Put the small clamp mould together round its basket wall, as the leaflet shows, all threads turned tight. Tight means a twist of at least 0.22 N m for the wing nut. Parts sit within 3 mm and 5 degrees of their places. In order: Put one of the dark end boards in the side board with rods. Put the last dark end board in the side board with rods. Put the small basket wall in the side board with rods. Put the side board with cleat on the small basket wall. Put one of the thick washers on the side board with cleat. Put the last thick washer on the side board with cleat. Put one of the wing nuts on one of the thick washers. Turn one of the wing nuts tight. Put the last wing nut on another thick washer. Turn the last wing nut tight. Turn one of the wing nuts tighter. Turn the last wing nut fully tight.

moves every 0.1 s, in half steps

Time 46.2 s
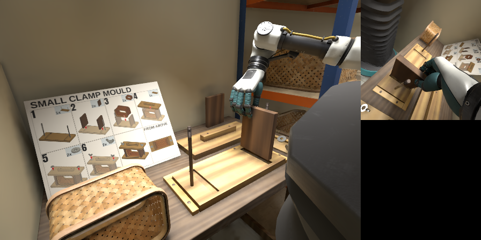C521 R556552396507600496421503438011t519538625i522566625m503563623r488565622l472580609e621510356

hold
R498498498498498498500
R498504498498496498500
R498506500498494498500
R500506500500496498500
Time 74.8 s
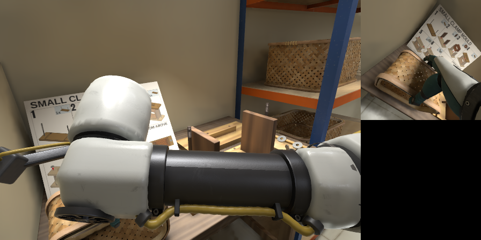C521 R461562318496600505439493579096t516490622i524624613m503615622r486621615l472604603e557523282

R502428500500498500500
R506412500502496498500
R508398501502492498500
R512388503502490498500
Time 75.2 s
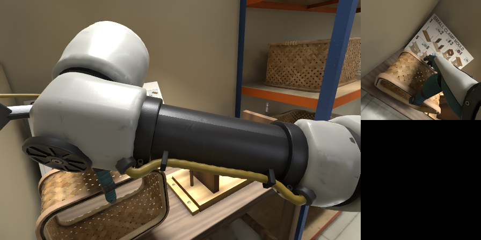C521 R462550318497600506438493578096t516490622i524624613m503615622r486621615l472604603e556522282

R515380507502488498500
R515380507502490496500
R517380507502490496500
R516382505502490496500
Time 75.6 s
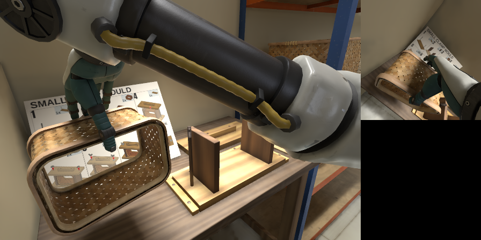C521 R464526320498600506432494573096t516490622i524624613m503615622r486621615l472604603e551518285

R518392505502490498500
R516408505502492498500
R514432503
R510452501500496500500
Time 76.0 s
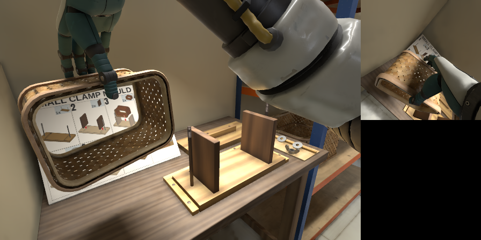C521 R467509321499600507428494569096t516491622i524624613m503615622r486621615l472604603e546512287

R506474500500498500500
hold
hold
hold
